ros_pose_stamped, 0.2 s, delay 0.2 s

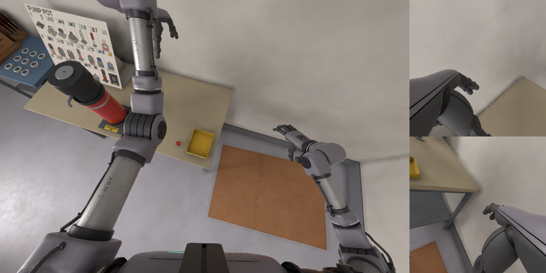R 428 -403 142, 0 0 -100, 96 30 0, 96, tips 15 -37 108, 29 132 104, 5 133 105, -19 133 102, -45 124 83. L 701 151 469, 0 0 -100, -92 40 0, 96, tips 15 12 123, 26 -105 125, 5 -106 126, -11 -40 66, -27 -38 60. Base. Camera 214 -1 823, 35 0 -94, 2 -100 0
right_pose: {position: {x: 0.4285, y: -0.4027, z: 0.1423}, orientation: {x: -0.593, y: -0.805, z: 0.000, w: 0.001}}
right_gripper: {position: 0.0960}
right_thumb: {thumb_x: 0.0151, thumb_y: -0.0366, thumb_z: 0.1080}
right_index: {index_x: 0.0290, index_y: 0.1322, index_z: 0.1042}
right_middle: {middle_x: 0.0050, middle_y: 0.1335, middle_z: 0.1053}
right_ring: {ring_x: -0.0190, ring_y: 0.1333, ring_z: 0.1018}
right_little: {little_x: -0.0448, little_y: 0.1242, little_z: 0.0829}
left_pose: {position: {x: 0.7013, y: 0.1511, z: 0.4693}, orientation: {x: -0.547, y: 0.837, z: 0.001, w: 0.001}}
left_gripper: {position: 0.0960}
left_thumb: {thumb_x: 0.0149, thumb_y: 0.0125, thumb_z: 0.1228}
left_index: {index_x: 0.0259, index_y: -0.1051, index_z: 0.1246}
left_middle: {middle_x: 0.0050, middle_y: -0.1059, middle_z: 0.1257}
left_ring: {ring_x: -0.0113, ring_y: -0.0405, ring_z: 0.0657}
left_little: {little_x: -0.0270, little_y: -0.0376, little_z: 0.0597}
base: {forward: 0.0000, left: 0.0000, turn_left: 0.000}

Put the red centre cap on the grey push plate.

right_pose: {position: {x: 0.4297, y: -0.3991, z: 0.1418}, orientation: {x: -0.593, y: -0.805, z: 0.001, w: 0.001}}
right_thumb: {thumb_x: 0.0151, thumb_y: -0.0380, thumb_z: 0.1072}
right_index: {index_x: 0.0290, index_y: 0.1321, index_z: 0.1044}
right_middle: {middle_x: 0.0050, middle_y: 0.1338, middle_z: 0.1055}
right_ring: {ring_x: -0.0187, ring_y: 0.1335, ring_z: 0.1017}
right_little: {little_x: -0.0446, little_y: 0.1257, little_z: 0.0817}
left_pose: {position: {x: 0.7021, y: 0.1540, z: 0.4701}, orientation: {x: -0.547, y: 0.837, z: 0.000, w: 0.002}}
left_thumb: {thumb_x: 0.0152, thumb_y: 0.0122, thumb_z: 0.1232}
left_index: {index_x: 0.0262, index_y: -0.1054, index_z: 0.1247}
left_middle: {middle_x: 0.0050, middle_y: -0.1059, middle_z: 0.1256}
left_ring: {ring_x: -0.0114, ring_y: -0.0405, ring_z: 0.0658}
left_little: {little_x: -0.0272, little_y: -0.0374, little_z: 0.0589}
base: {forward: -0.0040, left: -0.0099, turn_left: -0.021}
